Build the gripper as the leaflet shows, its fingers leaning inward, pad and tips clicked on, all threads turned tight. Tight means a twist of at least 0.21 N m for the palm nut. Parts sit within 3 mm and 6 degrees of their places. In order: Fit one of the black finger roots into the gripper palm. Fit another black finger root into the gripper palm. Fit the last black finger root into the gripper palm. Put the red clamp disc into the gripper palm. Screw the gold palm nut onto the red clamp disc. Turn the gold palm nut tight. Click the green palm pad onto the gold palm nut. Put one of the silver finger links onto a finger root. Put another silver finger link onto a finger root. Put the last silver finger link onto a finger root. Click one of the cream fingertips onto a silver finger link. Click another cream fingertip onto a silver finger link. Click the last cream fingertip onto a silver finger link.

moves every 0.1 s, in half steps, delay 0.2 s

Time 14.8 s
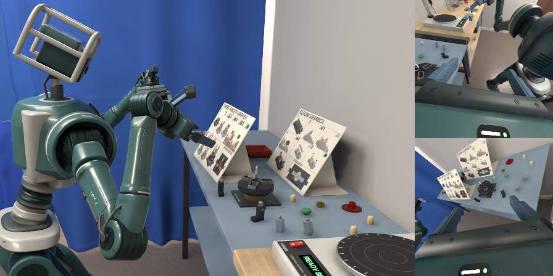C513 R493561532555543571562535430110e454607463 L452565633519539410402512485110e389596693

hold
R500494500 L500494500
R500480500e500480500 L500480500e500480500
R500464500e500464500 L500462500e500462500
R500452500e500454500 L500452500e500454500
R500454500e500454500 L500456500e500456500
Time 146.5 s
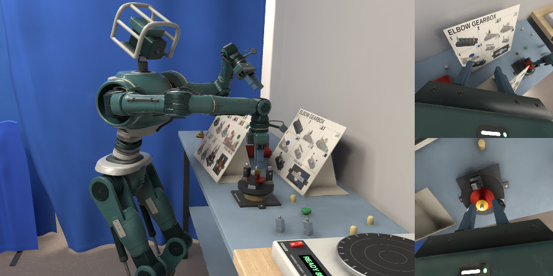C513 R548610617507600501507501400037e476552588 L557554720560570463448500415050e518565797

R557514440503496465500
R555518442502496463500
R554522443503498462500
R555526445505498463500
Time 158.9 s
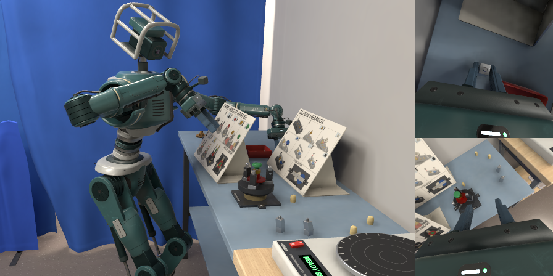C513 R507572592570570486480500402050e407555563 L594639756511591459403500475020e515586794

hold
L500462500500494500500
L500424500500488500500
L500394500500482500500
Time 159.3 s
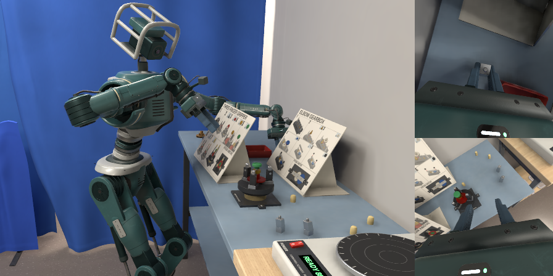C513 R507572592570570486480500402050e407555563 L594638756510591459403500474018e515586794

L499388496500476500500
L499384493500474500500
L496384493500474500500
L492384488499474501500
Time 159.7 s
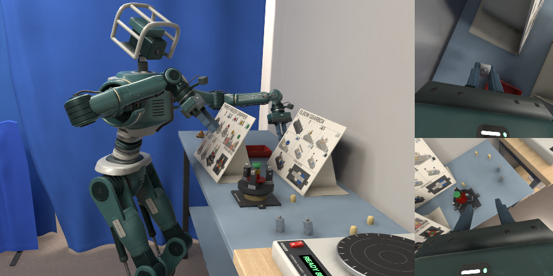C513 R507572592570570486480500402050e407555563 L594616756517591462408500460018e514580798

L489384485500472500500
L485388478500472500500
L482390471500474500500
L475396461499474501500
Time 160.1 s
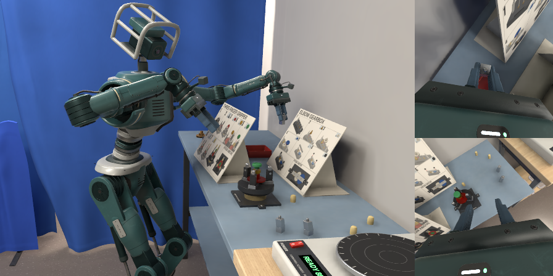C513 R507572592570570486480500402050e407555563 L593592753524591466418500443018e515573799

L468402453499474501500
L457418441500474500500
L448434428500472500500e518466481
L440460417500472500500e513462488
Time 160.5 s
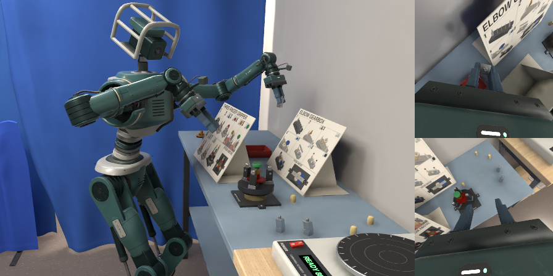C513 R507572592570570486480500402050e407555563 L587571745530591471430500428018e520567795

Re500500500 L435480411499474501500e511464485
L432494408499474501500e514470479
L433496409499474501500e518462470
L433494409499474501500e519450464
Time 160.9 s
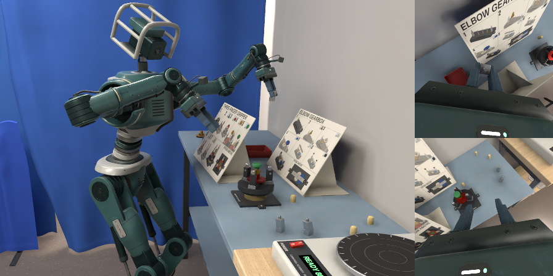C513 R507572592570570486480500402050e407555563 L574563728536591478446501416018e523560791

L436490415499474501500e518440457
L449486433499478501500e513442458
L465484453499486501500e509456468
L481490476499492501500e504476483
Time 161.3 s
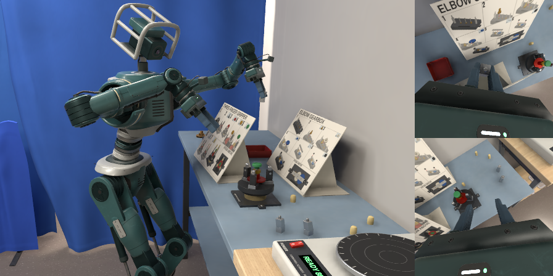C513 R507572592570570486480500402050e407555563 L561562709540590485462501407018e527550784

hold
L499500499
hold
L500500500
B500499501
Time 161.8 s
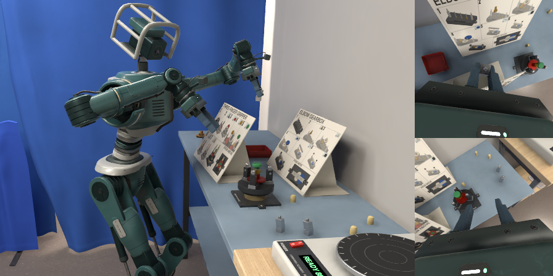C513 R507572592570570486480500402050e407555563 L557560705540591486467500405018e528544779

B500497502
B500494505
B500492507
B500490509
B500487510
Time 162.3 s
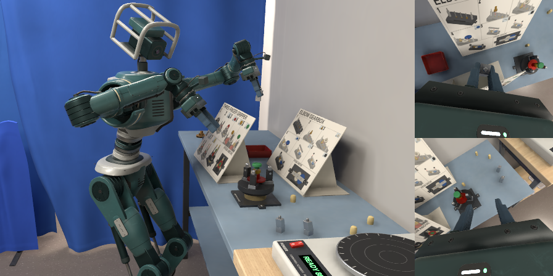C513 R507572591570570486480500402050e407555562 L557560705540591486468500405018e527545779

B500485512
B500482514
B500480516
B500478518
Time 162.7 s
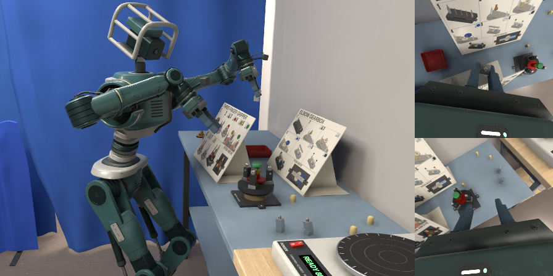C513 R508572589570570488483500401050e409555556 L555560704540591487471500404018e523545777

B500477520
B500475521
B500473523
B500471524
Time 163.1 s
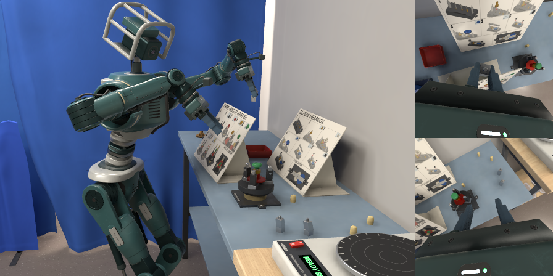C513 R511572585570570492488500401050e414555547 L551560702541591490476500403018e515545774

B500469526
B501467527
B501466528
B501464529
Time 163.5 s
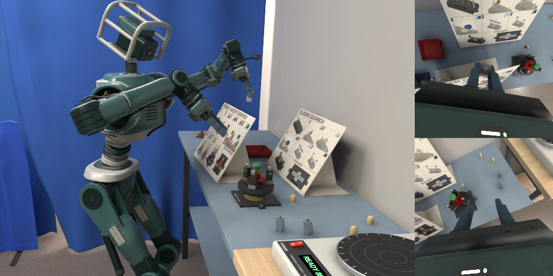C513 R514572580571570497495500400050e420555536 L546560699542591492482500402018e505545769

B500463530
B500462531
B501462532
B501461533
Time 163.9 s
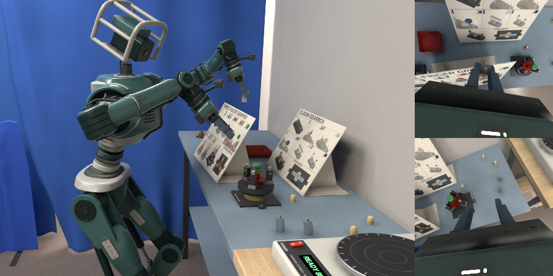C513 R519572573571570503504500400050e429555521 L541560696542591496491500400018e494545761

B501459534
B500459534
B501458534
B501458534
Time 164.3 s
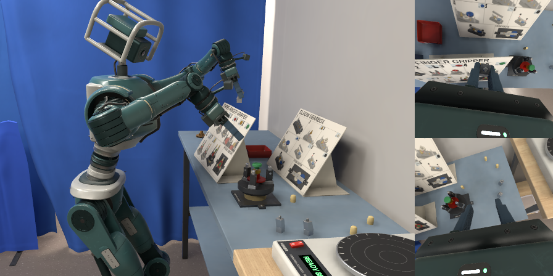C513 R525572567570571510513500401050e440555507 L535560691542591500500500400018e482545752

B501458535
B501458535
B501458535
B501458535
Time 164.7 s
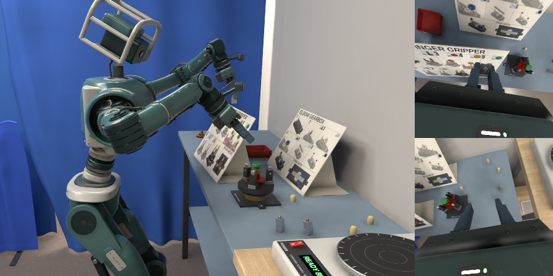C513 R531572561569571517523500403050e453555493 L529560685542591504510500401018e471545740

B500459534
B500459534
B501460533
B501460533
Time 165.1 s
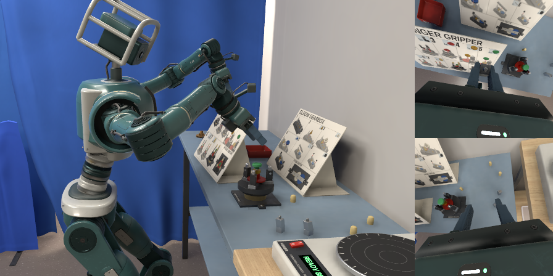C513 R539572556567571523533500406050e468555480 L524560679542591508520500402018e460545728

B501461532
B500462531
B501463531
B501464530
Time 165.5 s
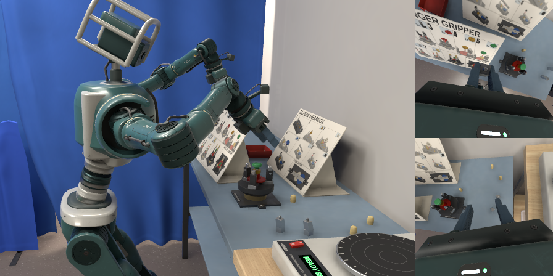C513 R546572551564571530542500409050e483555469 L520560673540591512530500404018e452545715

B501466528
B500468527
B500469526
B500471524
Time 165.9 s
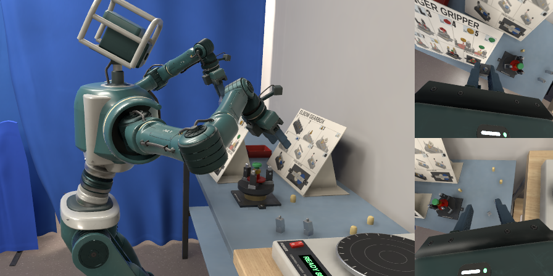C513 R553572548562571535549500413050e497555461 L517560667539591516538500407018e445545703

B500472522
B500474521
B500476520
B500479518
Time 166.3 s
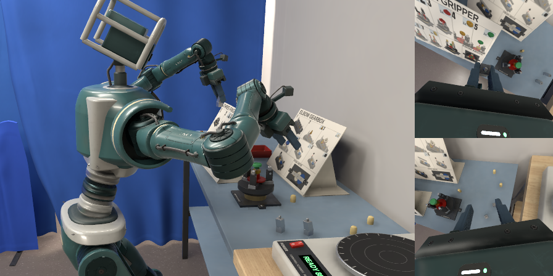C513 R559572546559570540556500417050e510555455 L514560661538591519544500410018e440545693

B500481516
B500483514
B500485512
B500487511
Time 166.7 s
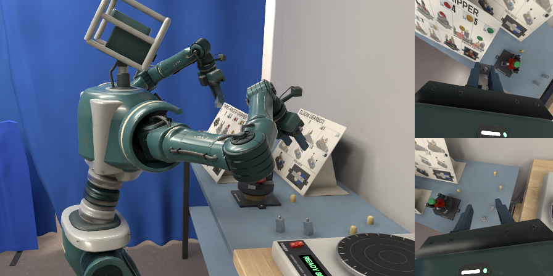C513 R564572544557570543560500420050e519555451 L513560658537591521549500413018e437545685

B500489509
B500492507
B500495504
B500497503
